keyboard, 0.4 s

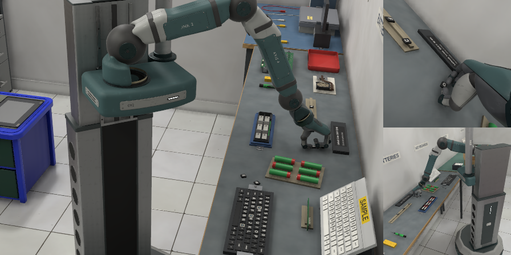R 456 926 1615, 0 100 8, 100 -1 6, 4, tips 18 32 106, 18 59 108, 6 43 74. Base. Camera 922, 2 47 88, 100 -4 0

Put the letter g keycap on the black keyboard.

> x4 thumb 0 2 -1 index 0 -1 -1 middle 0 0 -3
